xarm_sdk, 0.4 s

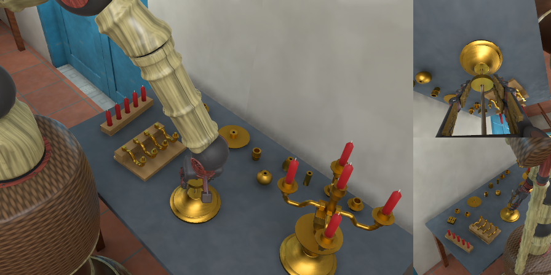R 429 -209 860, 22 41 -88, -87 50 1, 54. Base. Camera -22 -741 1700, 48 53 -70, 77 -64 4
arm.set_servo_cartesian([429.0, -209.2, 860.1, 179.3, 27.9, -120.0])
arm.set_gripper_position(351)
base.move(0.0, 0.0, 0.0)

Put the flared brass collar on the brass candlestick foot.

arm.set_servo_cartesian([428.8, -209.1, 822.5, 179.7, 27.7, -120.0])
arm.set_gripper_position(290)
